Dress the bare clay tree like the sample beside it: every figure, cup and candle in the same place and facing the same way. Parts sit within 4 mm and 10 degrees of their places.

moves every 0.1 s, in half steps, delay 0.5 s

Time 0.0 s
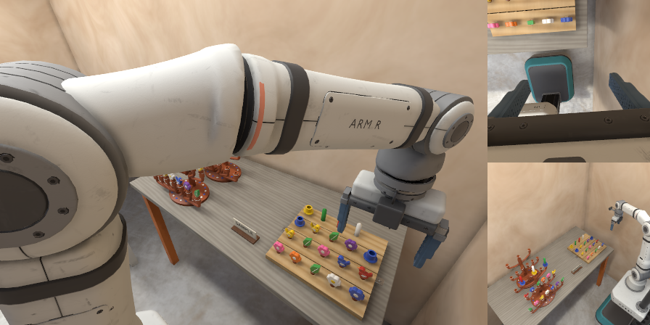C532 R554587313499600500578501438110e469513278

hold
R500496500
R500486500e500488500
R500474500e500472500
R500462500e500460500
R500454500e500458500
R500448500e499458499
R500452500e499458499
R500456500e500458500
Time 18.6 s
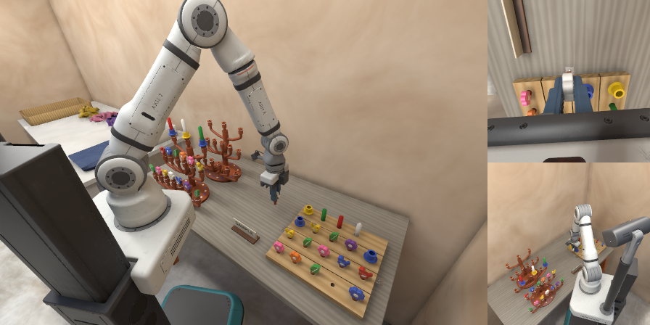C532 R518637405501600499563500578012e477495391

R441488588
R440488590
R442488591
R443488589502500501500
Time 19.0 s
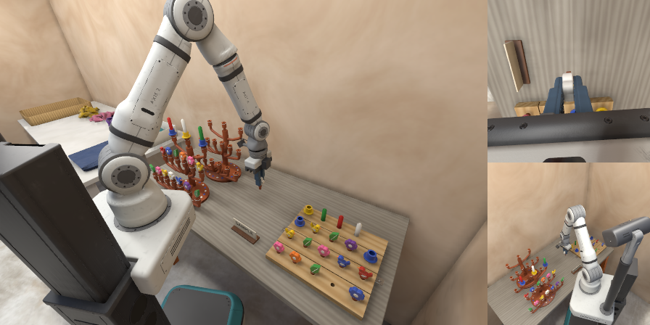C532 R505634425501600499563500578012e468492402

R441490588
R436488585
R433486583
R428484580502498501500
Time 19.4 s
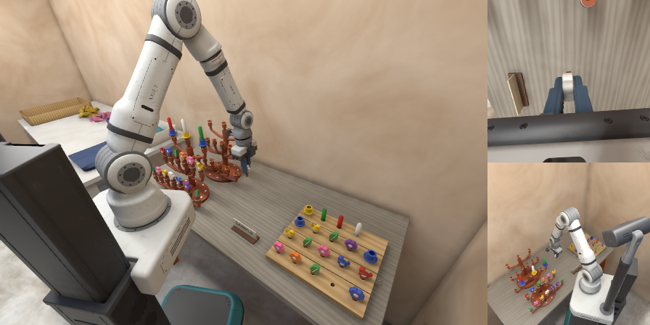C532 R492631444501600499562500578012e459491412

R424482575
R421480571
R421482568
R423490560
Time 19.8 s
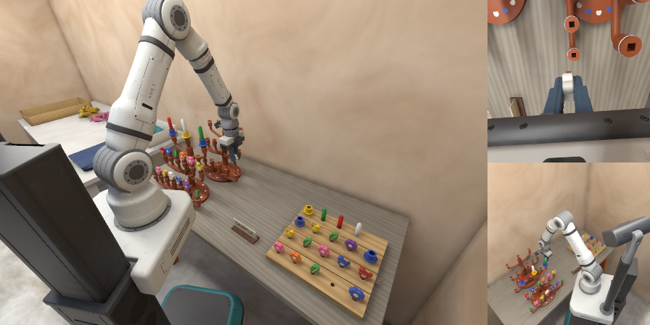C532 R479629464501600499562500578012e450492420

R432500551
R454510535
R476514518
R491510506
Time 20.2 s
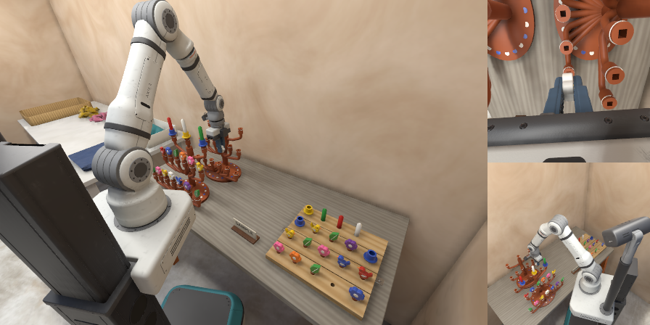C532 R462625480501600500562500579012e440492427

R499504502
hold
hold
hold
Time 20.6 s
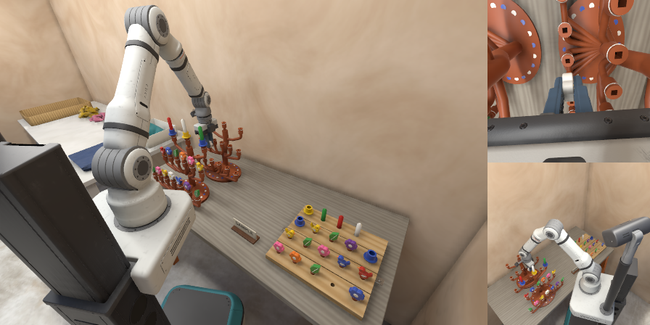C532 R448625491501600500562500579012e433495432

hold
R500508496
R503516492
R504526493
R501532498
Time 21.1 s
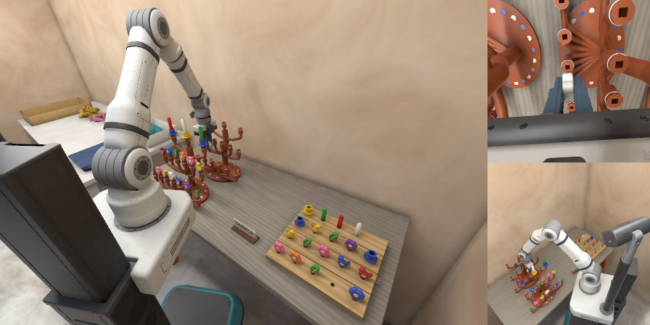C532 R447626492500600500562500579012e432496433

R500532500
R500526500
R500524500
R500526500
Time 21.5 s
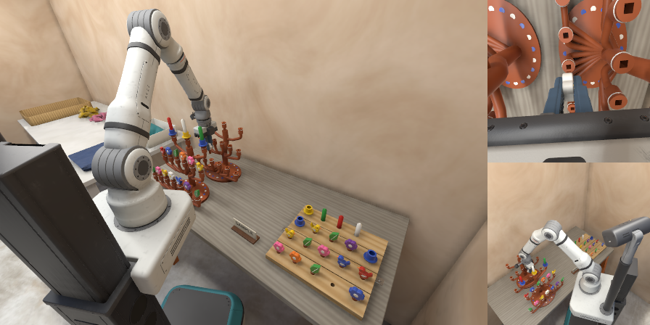C532 R447629491500600500562500579012e433496434

R500526500
R500524500
hold
R500502500
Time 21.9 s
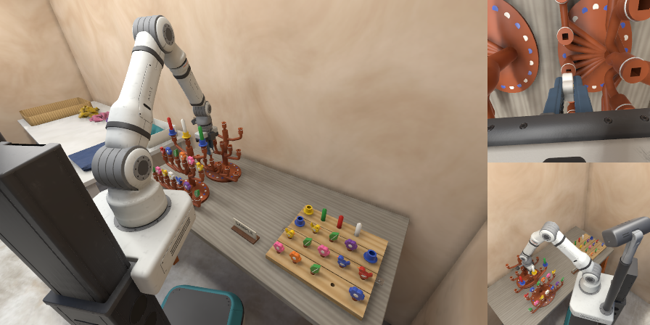C532 R447635491500600500562500579012e434500438

hold
hold
R500502500500500500515
hold
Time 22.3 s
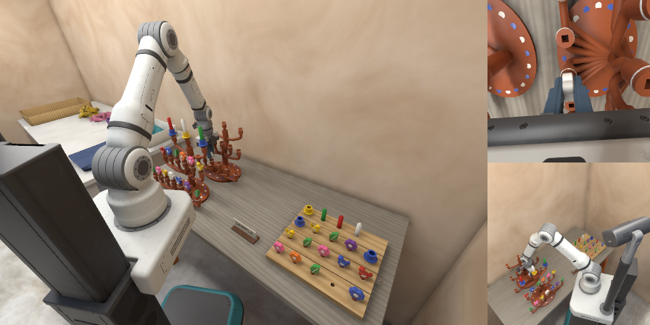C532 R447641491500600500562500579012e435503441

hold
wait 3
R498482499
R498450499
R507436493
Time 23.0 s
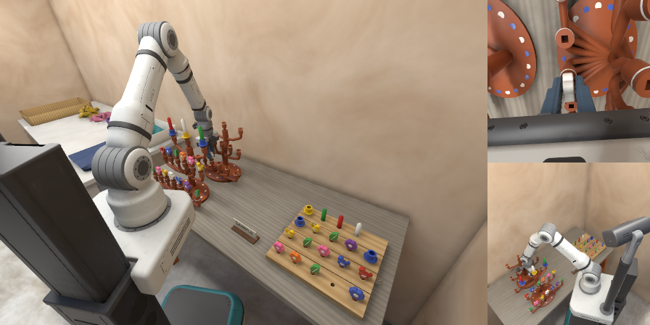C532 R447641491500600500562500579022e435504441

R522450483
R543474470
R564494455
R576506440
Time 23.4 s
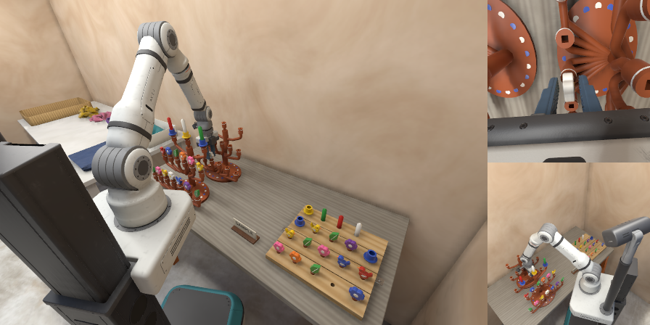C532 R447640491500600500562500579027e435503440

R580512435
R577514431500502500504
R572514428
R568512423
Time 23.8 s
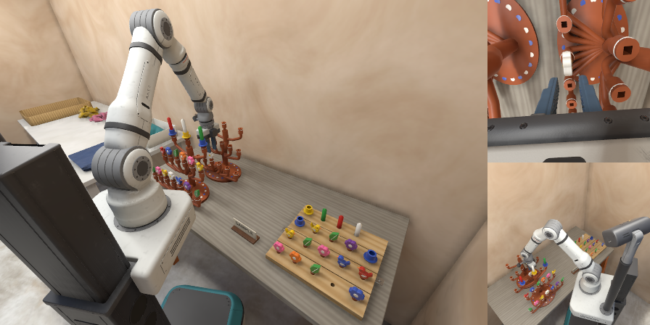C532 R452629488500600500562500579027e436496433

R564508418498500499500
R561506416
R556506412
R553508410
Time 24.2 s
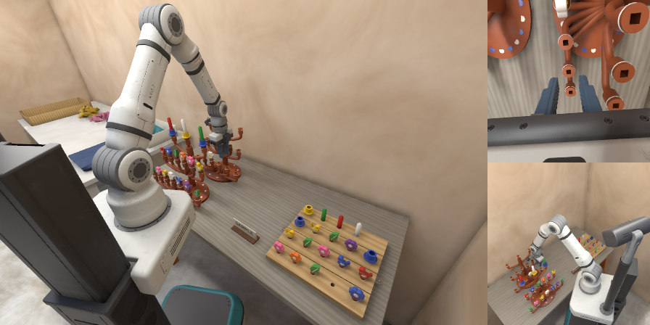C532 R469631474500600500562500578027e446495427

R549510408
R549512408
R549512408
R549512408498502499500
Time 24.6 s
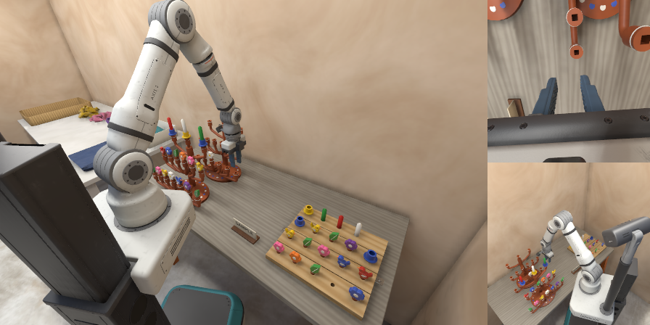C532 R483633457499600500562500578031e455493419

R549510408
R548510407
R548510407
R549510408
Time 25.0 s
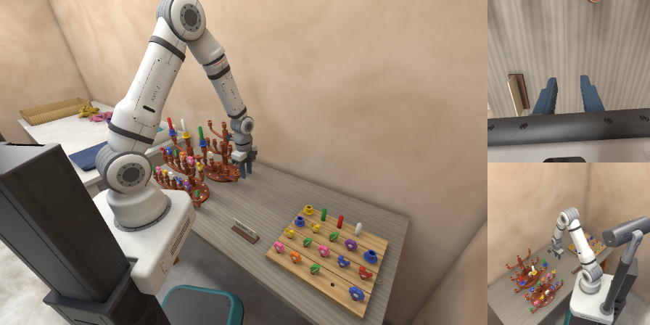C532 R495636437499600500562500578031e464493409

R549510408
R549510408
R548510410
R548512410498502499500
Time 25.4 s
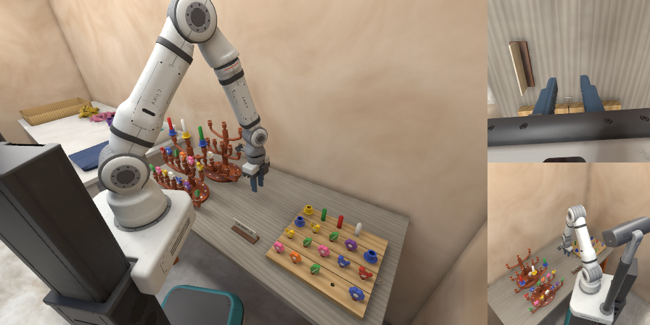C532 R506638417500600500563500578031e472493398

R549512408
R549510408
R549508408
R549506408
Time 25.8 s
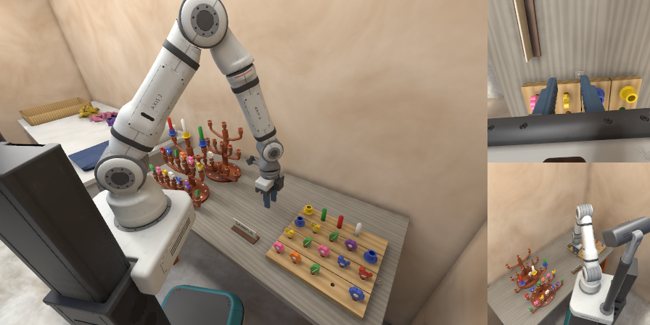C532 R516640396500600501563500578031e480496386

R551504409
R546508413
R541516422
R532520442
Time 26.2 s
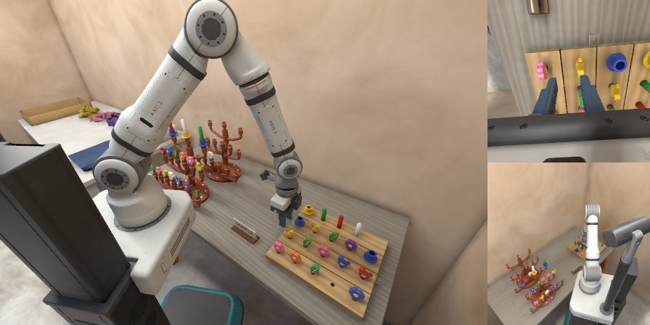C532 R527643376500600501564500577031e486500373

R519522467
R508516488
R501508498
hold
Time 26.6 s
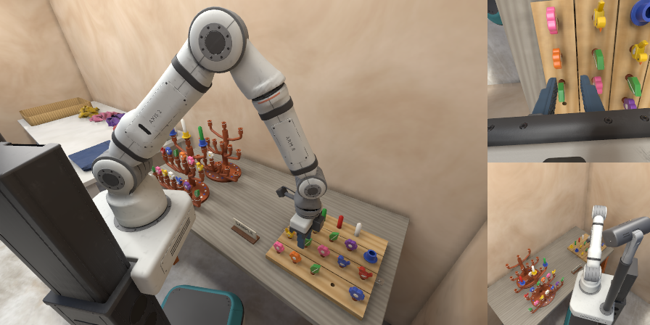C532 R538645357500600501564500577031e491505361

hold
R500518500
R501540498
R503554499500498500500
